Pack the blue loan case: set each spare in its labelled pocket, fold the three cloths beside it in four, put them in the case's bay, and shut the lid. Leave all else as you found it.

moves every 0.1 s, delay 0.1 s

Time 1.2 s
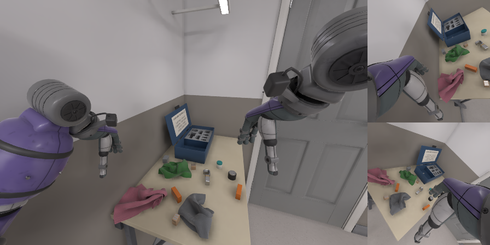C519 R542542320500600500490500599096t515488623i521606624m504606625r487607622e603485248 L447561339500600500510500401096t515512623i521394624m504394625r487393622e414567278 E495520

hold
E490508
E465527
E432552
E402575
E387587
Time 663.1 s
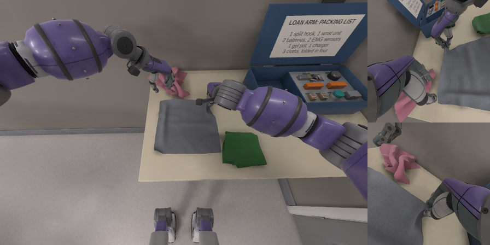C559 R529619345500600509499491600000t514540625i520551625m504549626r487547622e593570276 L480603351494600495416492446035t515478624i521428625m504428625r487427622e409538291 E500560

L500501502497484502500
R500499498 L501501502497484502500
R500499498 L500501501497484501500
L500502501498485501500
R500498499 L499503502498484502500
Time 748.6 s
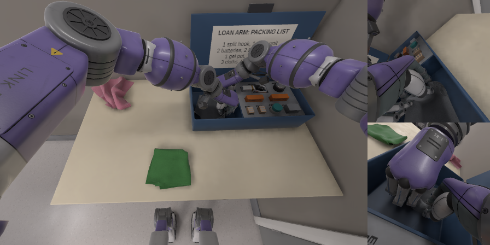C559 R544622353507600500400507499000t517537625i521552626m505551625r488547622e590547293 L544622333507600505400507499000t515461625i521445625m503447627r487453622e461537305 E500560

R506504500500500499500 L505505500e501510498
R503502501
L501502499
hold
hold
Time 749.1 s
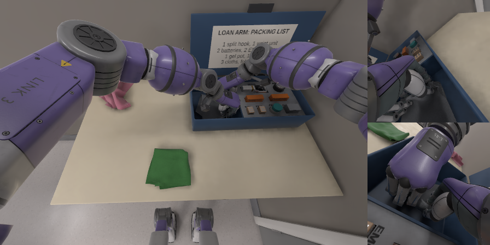C559 R546624353509600500400509499000t517537625i522552626m505551625r488547622e589548293 L546624333509599505400509499000t515461625i521445625m503447627r487453622e461539305 E500560

hold
R500500500
Rt500519493
Rt500512496i499495498m500500499r499505500 Lt501489495i500504497m501503497r500495500
Rt499499499i500508501m499510500r499512500 Lt501502499i500495500m500492499r500490500
Rt498491500i500514501m500511500r499520500 Lt500512500i500489500m500486500r500479502
Rt498488500i500515500m500512500r500517501 Lt500514501i500488501m500488499r500484501
Ri500510499m500509500r501510500 Li500492500m500492499r500490499
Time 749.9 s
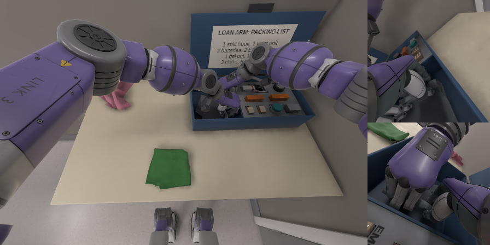C559 R546624353509600500400509499017t515530624i521564627m504562625r487564622e590548293 L546624333508600505400508499018t515469624i521436625m504438626r487435623e461539305 E500560

Rt500496500i500503499 L501499500t500505500m500494499
Lt500501500m500493501
Lm500493501
Lm500492501
R500500500
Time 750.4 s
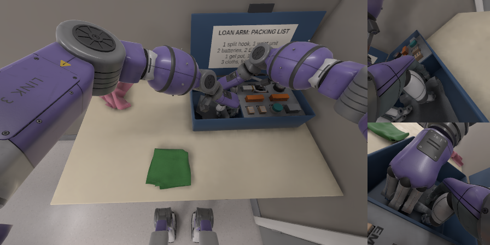C559 R546624353509600500400509499026t515526624i521567626m504567625r488568622e590548293 L545624333509600505400509499026t515474625i521433625m504434625r487432621e461540305 E500560

R500499500 L502498500m500494501
hold
R500499500 L502498500
L502498500
R499499500 L501498500
L501498500m500498501
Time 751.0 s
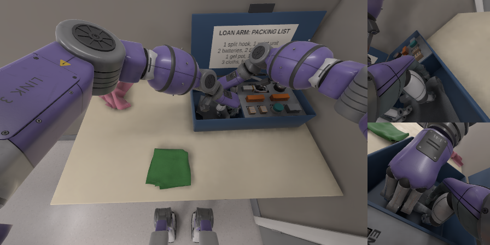C559 R546623353509600500400509499026t515526624i521567626m504567625r488568622e590547293 L545623333509600505400509499027t515474625i521433625m504431625r487432621e461539305 E500560

hold
hold
L500499500m500501500
hold
hold
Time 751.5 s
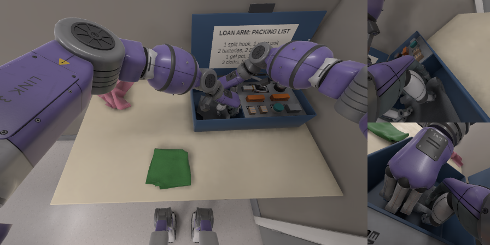C559 R545623353509600500400509499026t515526624i521567626m504567625r488568622e590547293 L546623333509599505400509499027t515474625i521433625m504430626r487432621e461539305 E500560

Lm500502499
R500499500 L500500500
R500495500 L501496500
R501491500 L501492500m500501500
R502487500500500501500 L502487500500500501500
R503483500 L502483500
R501480500500500502500 L501480500500501502500
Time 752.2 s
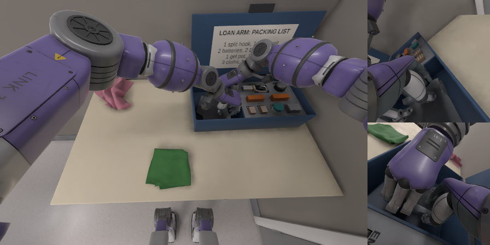C559 R546619353508600500400508499026t515526624i521567626m504567625r488568622e592545292 L546619333508600505400508499026t515474625i521433625m504432625r487432621e461534306 E500560

R500480500500500502500 L500480500
R498479500500500502500e506488499 L499479499500500502500
R497478500500500503500 L496478500500500503500
R495479500500500503500 L495478500500500503500
R494480500500500503500 L494479500500500503500
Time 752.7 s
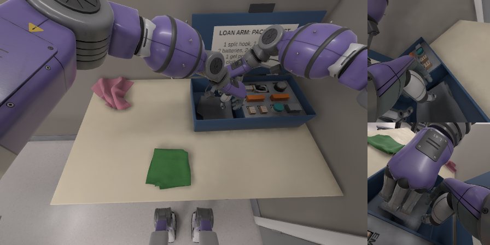C559 R545607353504600500400504499026t515526624i521567626m504567625r488568622e595540291 L545607333504600506400504499026t515474625i521433625m504433625r487432621e461522306 E500560

R492480500500500503500 L493481500500500503500
R492481500 L492482500
R491482500500500501500 L490482500499500501500
R489482501 L489482500
R487483500 L487483500
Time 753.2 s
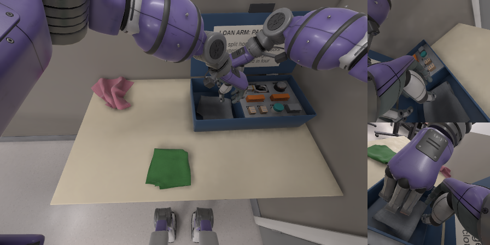C559 R541597353500600500400500499026t515526624i521567626m504567625r488568622e596536292 L541597333500600505400500499026t515474625i521433625m504433625r487432621e457513306 E500560

R486484500e496490505 L485484500
R485486500e496490504 L485485500
R485488500 L486487500
R488490500 L488490500
R491493500 L491493500
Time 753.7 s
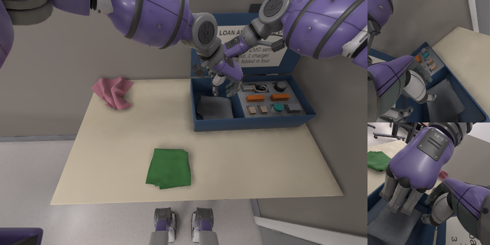C559 R533589353500600500400500499026t515526624i521567626m504567625r488568622e593532294 L533589333500600505400500499026t515474625i521433625m504433625r487432621e449507304 E500560

R495496500
hold
hold
L500500500
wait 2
B497500500
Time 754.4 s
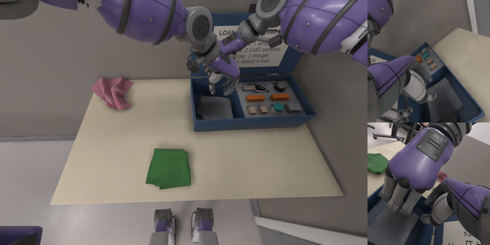C559 R531588353500600500400500499026t515526624i521567626m504567625r488568622e593532294 L531588333500600505400500499026t515474625i521433625m504433625r487432621e448507304 E500560

B487500500
B474500500
B461500500
B450499500
B443499499
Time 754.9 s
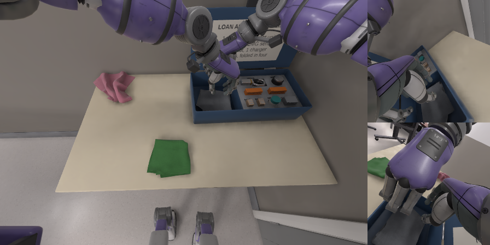C559 R531588353500600500400500499026t515526624i521567626m504567625r488568622e593532294 L531588333500600505400500499026t515474625i521433625m504433625r487432621e448507304 E500560

B437499499
B436500500
B439500500
B445499500
B451499499
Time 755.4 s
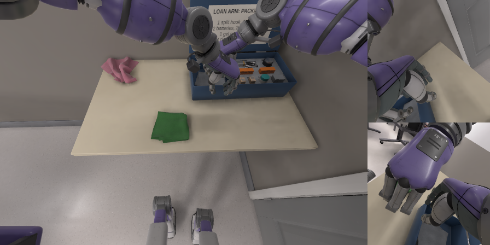C559 R531588353500600500400500499026t515526624i521567626m504567625r488568622e593532294 L531588333500600505400500499026t515474625i521433625m504433625r487432621e448507304 E500560

B463499500
B475500500
B488500500
hold
hold
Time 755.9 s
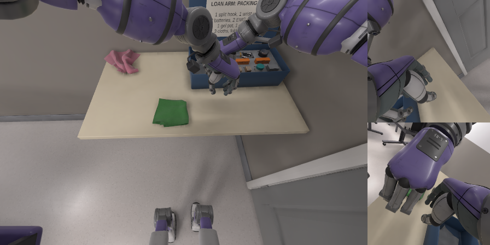C559 R531588353500600500400500499026t515526624i521567626m504567625r488568622e593532294 L531588333500600505400500499026t515474625i521433625m504433625r487432621e448507305 E500560

hold
hold
hold
hold
hold
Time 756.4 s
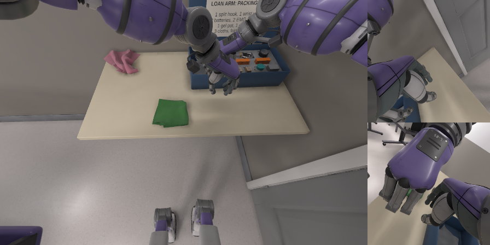C559 R531588353500600500400500499026t515526624i521567626m504567625r488568622e593532294 L531588333500600505400500499026t515474625i521433625m504433625r487432621e448507304 E500560

R495502500t500496500i500504500m500504500r500504500 L496502500t500504500i500496500m500496500r500495500
R490503500t500490500i500510500m500510500r500510500 L491503499t500510500i500490500m500490500r500490500
R484506500500499500500t500490500i500510500m500510500r500511500 L485506500500499500500t500510500i500490500m500490500r501490500
R482508500m500507500 L482508500
R479510499500499500500 L479510499500499500500
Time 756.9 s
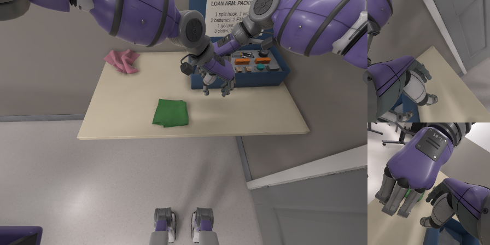C559 R525590353500600500400500498045t515517624i521577626m504577625r488578622e590533296 L526590333500600505400500498046t515483625i521422625m504423625r488422621e443507304 E500560

R478511499500499500500 L479511498500499500500r500499500
R477513499t500499500 L479512499
R478513499500499500500 L479513499500499500500
R480514499e486503507 L480513499
R480514498500499500500 L481514498500499501500
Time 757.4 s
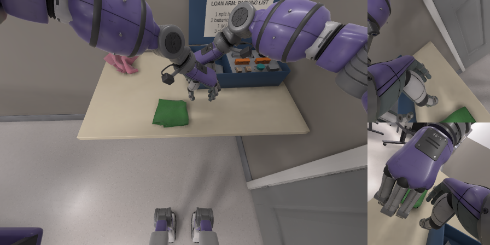C559 R514597352500600500400500497047t515515624i521578626m504578625r488579622e582537299 L515597332500600505400501497047t515484625i521422625m504422625r488421621e435509303 E500560

R480513499 L481515498
R481515498500499500500 L482515498500499500500
R481516498500498500500 L481517498500498499500
R481517497 L482517498
R482518497501499500500 L482518497500499500500
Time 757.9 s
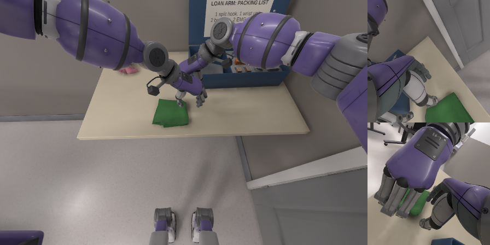C559 R503605351500600499400500494047t515515624i521578626m504578625r488579622e574541302 L505605331501600505400501494047t515484625i521422625m504422625r488421621e428514301 E500560

R483519497501499500500 L483519497500499500500
R485520497500498500500 L486520497500498499500
R488520498 L489520498
R491521498 L491521498
R493520499 L493520499
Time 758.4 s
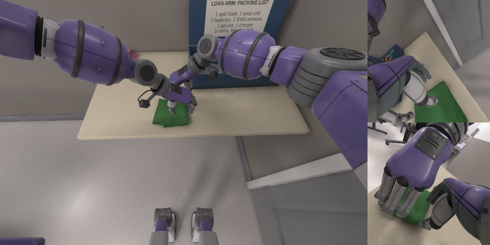C559 R496616349501600500400500492047t515515624i521578626m504578625r488579622e567548302 L498616329501600505400502492047t515484625i521422625m504422625r488421621e423521300 E500560

R496517500e493507499 L496517499
R498513499e495504500 L498512500
L500506500
R500502500 L500502500
hold
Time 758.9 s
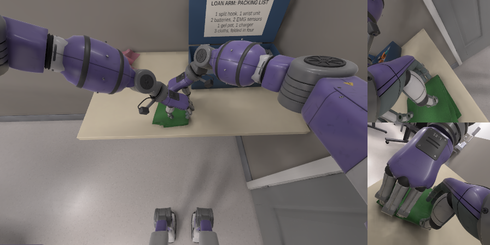C559 R495621349500600500400500492047t515515624i521578626m504578625r488579622e564550302 L496621329501600505400502492047t515484625i521422625m504422625r488421621e422526300 E500560

L500500500
hold
hold
hold
R500500501
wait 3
R500503500 L500504500
R500507500 L500508500
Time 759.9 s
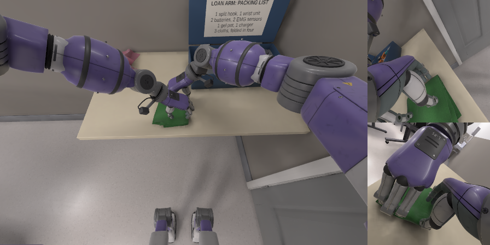C559 R495621349500600500400500492047t515515624i521578626m504578625r488579622e564550302 L496621329501600505400502492047t515484625i521422625m504422625r488421621e422526300 E500560

R499510500 L500510500
R500509500 L500509500
R500506500 L500505500
hold
R500500500
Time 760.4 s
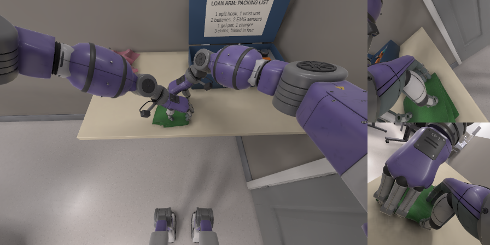C559 R495625349500600500400500492048t515515624i521578626m504578625r488579622e562552301 L497625329501600505400502492047t515484625i521422625m504422625r488421621e423529300 E500560

hold
L500501500
R500502500 L500502500
R500503500 L500503500
R500504500 L500504500
R500504500 L500504500
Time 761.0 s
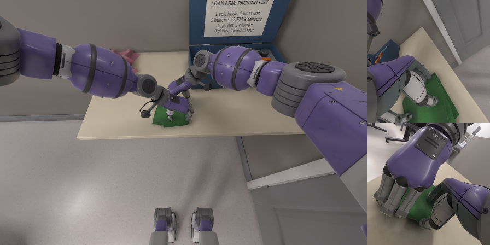C559 R495626349500600500400500492048t515515624i521578626m504578625r488579622e562553301 L497626329501600505400502492048t515485625i521422625m504422625r488421621e423530300 E500560

R500504500 L500505500
R500504500
R500504500500500500500i499501500
hold
L499503500
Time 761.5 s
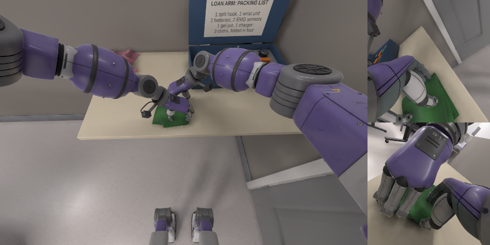C559 R494627350500600500400500492048t515515624i521578625m504578625r488579622e561554301 L497627329501600505400501492048t515485624i521422625m504422625r488421621e424530301 E500560

Ri500501500m500501500
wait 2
R500504500500500500500t501501500m500501501 L500504500500500500500
R501504500500500501500 L501504500500500502500t499500500
R501504500500500501500 L501503500499500503500
L500503500
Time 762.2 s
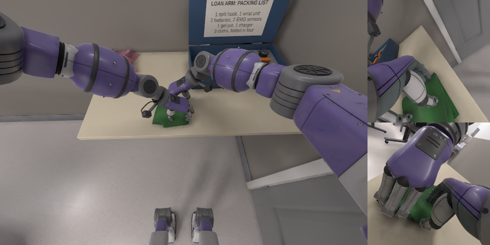C559 R495627350498600500400498492048t515515624i521578625m504578625r488579622e562554301 L497627329498600505400499492048t515485624i521422625m504422625r488421621e426528302 E500560

Ri500501500 L499503500500500500500
R500504500t500501500
L500503500
Rm500502500
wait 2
Rt500505500i500496500m500496500r500495500 Lt500495500i500505500m500505500r500505500
L499504500
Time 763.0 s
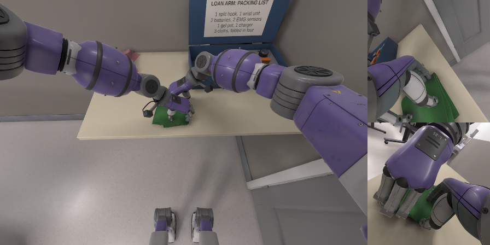C559 R495627350498600500400498492048t515515624i521578625m504578625r488579622e562554301 L497627329497600505400498491048t515485624i521422625m504422625r488421621e427527302 E500560

Ri500495500m500495500r500495500 Lm500505500r500505500
Rt500504500m500495500r500494500 Lt500495500i500504500m500505500r500505500
Rt500504500i500496500m500495500r500494500 Li500504500m500505500r500505500
Rt500504500i500496500m500495500r500494500 Lt500495500i500504500m500505500r500505500
R501505500t500505500i500496500m500495500r500494500 Lt500494500i500504500m500505500r500505500
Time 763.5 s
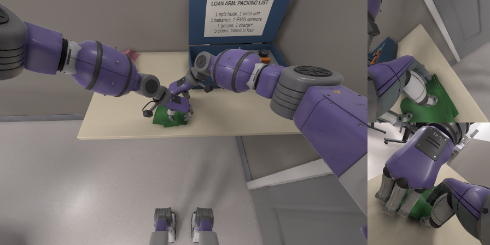C559 R494627350498600500400498492038t515520625i521575625m504572625r488570622e562554301 L497627329497600505400498491039t515483625i521428625m504430625r488430621e427527302 E500560

Rt499505500i500496500m500495500r500494500 Li500505500m500505500r500505500
Rt499505500i500496500m500495500r500494500 Lt500493500m500505500r500505500
R502504500t499505500i500496500m500495500r500494500 Lt500493500i500505500m500505500r500505500
Rt500506500i500496500m500495500r500494500 Lt500492499i500505500m500506500r500505500
Rt500506500i500496500m500495500r500494500 L500504499t500497499i500505500m500506500r500505500
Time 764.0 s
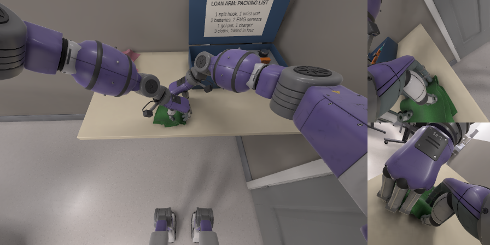C559 R494627350497600500400498492028t515525625i521571625m504566625r488561622e562554301 L496627330497600505400497491030t515480625i521433625m504437626r488437622e427527302 E500560

Rt500507499i500496500m500494499r500494500 Li500505500m500506500r500505500
Rt500507499i500496500r500494500 L500503499i500506500m500506500r500505500
Rt499507499i500496500m500494500r500494499 Li500506500m500506500r500505500
Ri500495500r500494499 L500504500i500506500m500506499r500505500
Rt499505500i500495500m500495500r500495500 Li500506500m500507499r500505500
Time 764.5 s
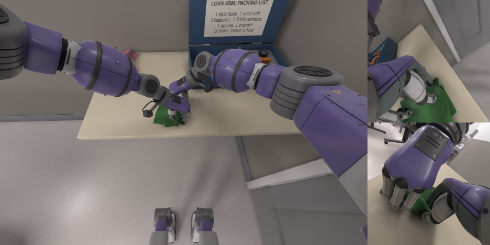C559 R494627350497600500400497492016t515532624i521567625m504560626r487551622e562554301 L497627329497600505400498492021t514479624i521441626m504445626r488445622e427527302 E500560

R502505500t500505500i500495500m500494500 L499504499i500507499m500507499r500505500
Rt500505500i500494500m500494500r500498500 Li500507499r500505500
Rt500506500i500494500m500494500 Li500507499r500505500
R502505500t499502499i500493500m500499499 Li500506499
Ri500492500 L499505499t501495500m500502499
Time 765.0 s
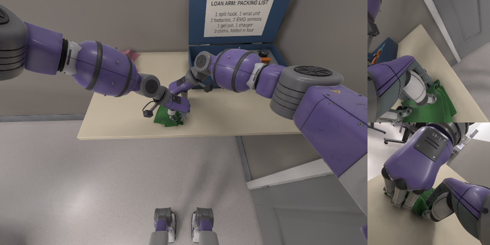C559 R494627350497600500400497492009t516535626i521562626m504555627r487547622e562554301 L497627330498600505400498492015t514480624i521448626m504451626r487451622e427528302 E500560

R502505500t499506499i500496499m500496499r500503500 Lt502488499i500505498m500504498
Rt500513497i500493497m500494498 Lt502481497i499507497m501506498
Rt501519494i500491495m500493497 Lt503477495i499510496m501507497
Rt502523492i500489496m501492496 L499504499t503479495i499510496
R502504500 Lt504481495i499510496
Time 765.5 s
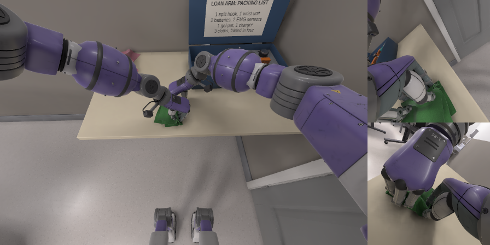C559 R494627350498600500400498492003t516537625i521557625m504554626r487550622e562554301 L497627330497600505400498492005t512473624i521452625m504454625r488452622e427528302 E500560

L499504499t504481495i499510496
Ri499491497 Lt504480495
hold
L499505499i497510496
Lt504479495
